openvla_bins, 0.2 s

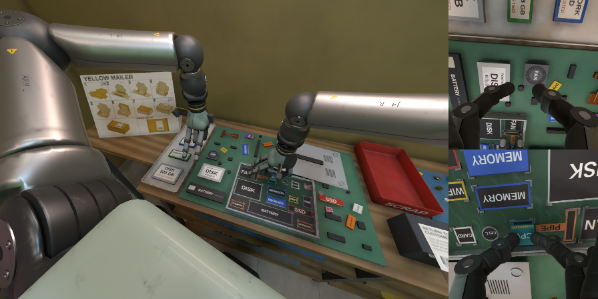R 196 101 583, 1 68 74, -95 -23 23, 12, tips 0 -13 145, 23 93 137, 0 16 146, -23 87 140. L -87 -36 596, 0 67 74, 32 -70 64, 21, tips 0 20 145, 23 -102 130, 0 -18 146, -23 -102 130. Base. Head 30 48. Camera 552, 0 -67 -74

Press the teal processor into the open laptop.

128 128 128 128 128 128 0 128 128 128 128 128 128 128 128 128 128 128 128 128 128 128 128 128 128 41 128 128 128 128 128 128 128 128 128 128 128 128 128 128 128 128 128
